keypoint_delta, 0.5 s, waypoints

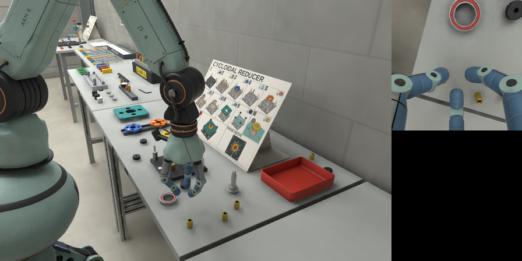R -28 423 587, 0 100 1, 94 0 35, 23, tips 0 -19 146, 17 10 147, -17 9 146. Base. Camera 1305, 0 42 91, 100 0 0

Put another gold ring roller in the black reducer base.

R512535457497500496505500500t500500499i500500499m500500500
